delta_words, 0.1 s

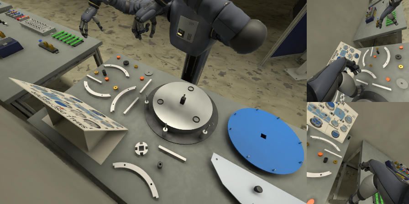R -369 439 876, 0 100 0, -71 0 -70, 96, tips 15 -12 123, 21 106 124, 4 106 125, -13 107 122, -28 104 102. L -32 313 608, 0 100 -1, 98 0 18, 35, tips 15 -21 124, 24 -71 125, 6 -71 125, -10 -40 66, -22 -39 60. Base. Camera 641, 1 80 60, 100 -1 0

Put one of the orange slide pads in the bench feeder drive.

R right 0t500500500 L left 16 down 42 away 26 cw 8 close 6t500495500i500502500m500502500r500500499l500500500
